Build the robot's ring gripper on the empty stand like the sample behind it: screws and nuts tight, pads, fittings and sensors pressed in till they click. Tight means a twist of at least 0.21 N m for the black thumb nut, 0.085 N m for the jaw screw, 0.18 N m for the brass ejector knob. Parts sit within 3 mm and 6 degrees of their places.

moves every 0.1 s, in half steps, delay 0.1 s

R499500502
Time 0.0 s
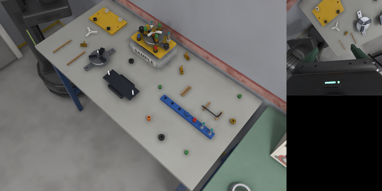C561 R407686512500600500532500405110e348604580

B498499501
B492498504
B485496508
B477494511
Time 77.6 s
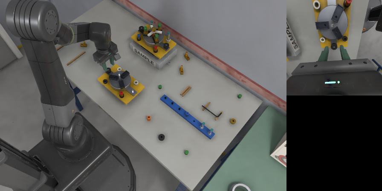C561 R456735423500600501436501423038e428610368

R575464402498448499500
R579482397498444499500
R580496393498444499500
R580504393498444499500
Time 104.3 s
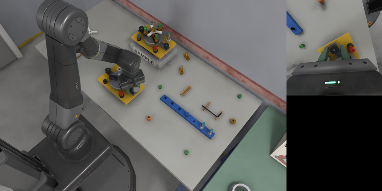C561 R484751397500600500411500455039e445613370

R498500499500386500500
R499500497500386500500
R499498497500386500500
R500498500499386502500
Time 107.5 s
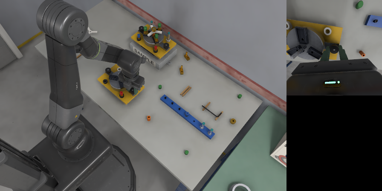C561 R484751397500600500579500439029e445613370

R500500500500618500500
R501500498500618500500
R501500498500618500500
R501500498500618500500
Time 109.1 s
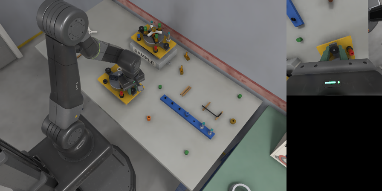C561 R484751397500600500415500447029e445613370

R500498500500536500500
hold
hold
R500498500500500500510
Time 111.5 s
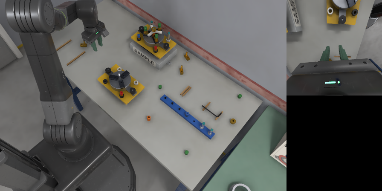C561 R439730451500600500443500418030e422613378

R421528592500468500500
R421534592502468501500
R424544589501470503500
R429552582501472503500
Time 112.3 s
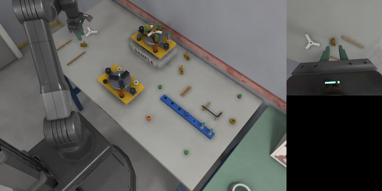C561 R411749484500600499480499402030e408634409

R500518500
hold
hold
hold
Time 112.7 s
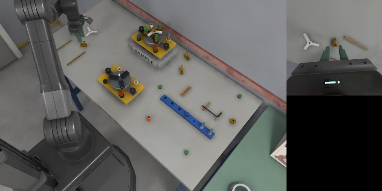C561 R411753485500600500480500402030e407637411

hold
hold
hold
R501498496
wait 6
R500510496500492500500
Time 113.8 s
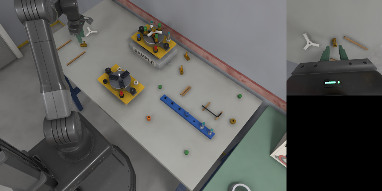C561 R411753485500600500480500402030e407637411

R500524496500484500500
R500542496500486500500
R501550496
R501542496500498500500
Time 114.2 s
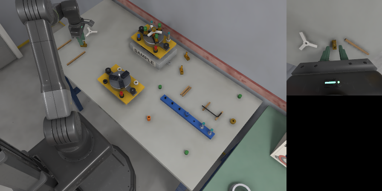C561 R411759484500600500488500401030e407640413

R501528498
R499512497
hold
hold
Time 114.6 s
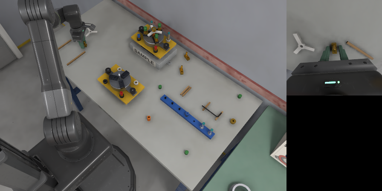C561 R411765484500600500489500401030e406643416

R501498498500500500470
hold
hold
hold
hold
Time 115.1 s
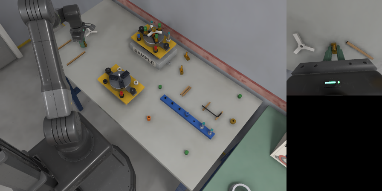C561 R411765484500600500489500401016e406643416

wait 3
R505484493
R511470483500506500500
R528454459499516502500
R544444438499526502500
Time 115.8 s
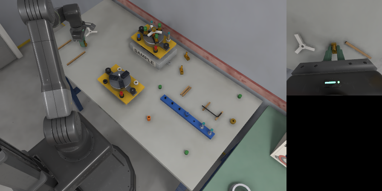C561 R412762483500600500487500401016e407641415

R557440421499532504500
R564442415497534503500
R565444411495536502500
R565446411495538502500
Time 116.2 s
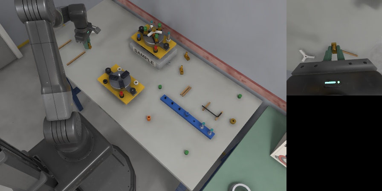C561 R423750468498600499466498406016e415628402

R566446409497538501500
R566448409497536501500
R566448409497536503500
R567450410497538503500
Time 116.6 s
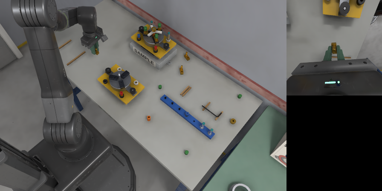C561 R437739449495600498442496419016e422617385

R568454408499540504500
R569458406499538504500
R571466405499538504500
R571476405497540503500
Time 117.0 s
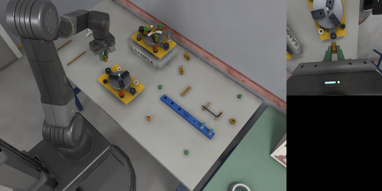C561 R452730429491600499421493439016e427609367

R571496407497540503500
R567518412499538504500
R550546433499528502500
R532562459500518500500
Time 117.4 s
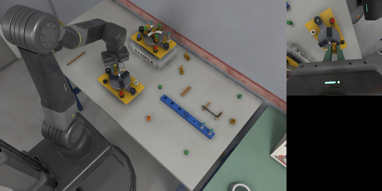C561 R466729410488599502407489464016e431607356

R516556480
R505538493
R501518498500500500500
hold
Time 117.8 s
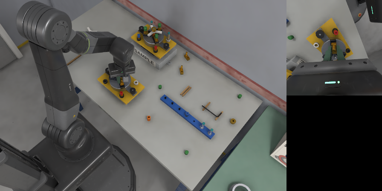C561 R471740404488599502405489472016e437609362

hold
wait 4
R497500501
hold
hold
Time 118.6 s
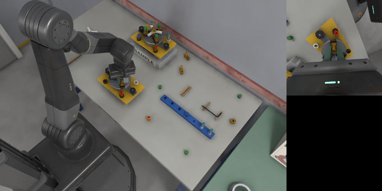C561 R471741404488599502405489472016e437609363

R501498498
hold
hold
hold
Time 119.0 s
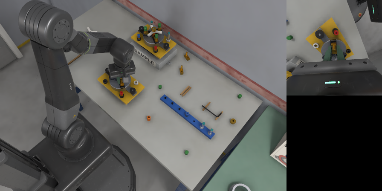C561 R471741404488599502405489472016e437609363

hold
R498504499498502499500
R498510499
R498512499
R501508498
R503504497
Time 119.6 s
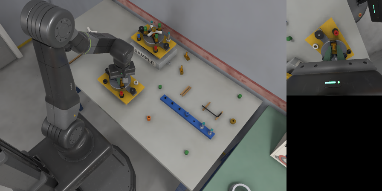C561 R471742404488599502404489473016e438610365

R506504496501500498500
R504506495499500491500
R503504499497500484500
R501504498495500483500
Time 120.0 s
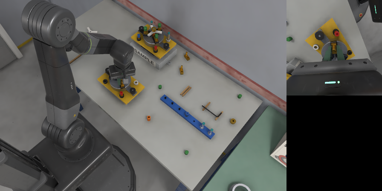C561 R471743404490599502404491473016e438610365

R498504499499500487500
R498504499
hold
hold
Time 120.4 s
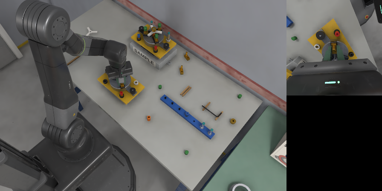C561 R471744404500600500404500473016e435609365

R498504499500500500510
R498504499500500500509
hold
hold
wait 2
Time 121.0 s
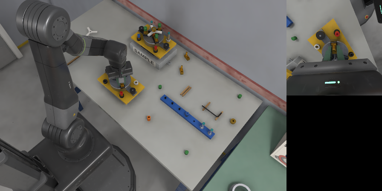C561 R471744404500600500404500473020e435609365

hold
hold
R501490498
R501476498
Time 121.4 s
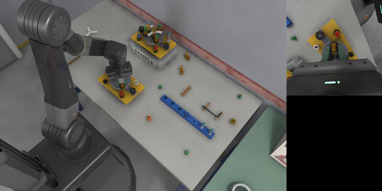C561 R471744404500600500404500473025e435610366

R503458499
R506442502
R528444510500502500500
R561464525
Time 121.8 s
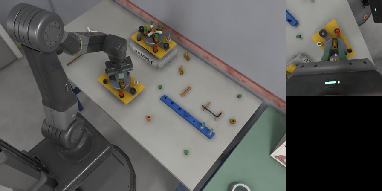C561 R472734405500600500404500473025e432607359

R589488535498504499506
R604506541498506499500
R608518542500506500500
R608524542501506498500
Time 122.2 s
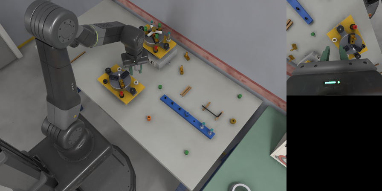C561 R491733412499600499403499476031e440610365

R608528542501504498500
R606530541501504498500
R606532541501506498500
R604534541501506498500
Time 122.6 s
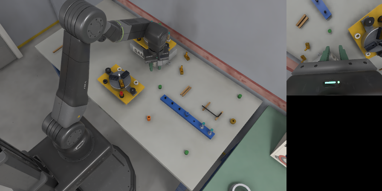C561 R515739422500600499402499480031e456619378

R604534541501504498500
R602536540501504498500
R595536537501504498500
R584534533501504498500
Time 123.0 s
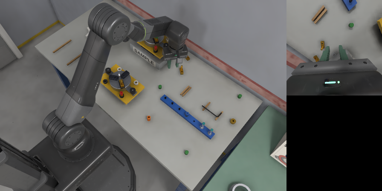C561 R537747430500600499401500483031e472633388

R561528525503504499500
R535524515
R515514506
R504504501
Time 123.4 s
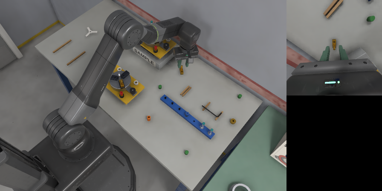C561 R549753435500600500401500485031e482645393

R500500500
hold
hold
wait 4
R494510500500506500500
